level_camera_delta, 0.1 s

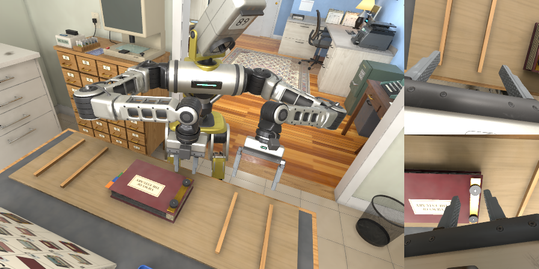R -7 509 507, 0 100 -1, 99 0 -11, 44. L 202 498 468, -16 90 -41, -93 0 36, 110. Base. Camera 626, 5 59 80, 100 -9 0

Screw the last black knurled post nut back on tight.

R474477538501500499540 L500500500 B500500500
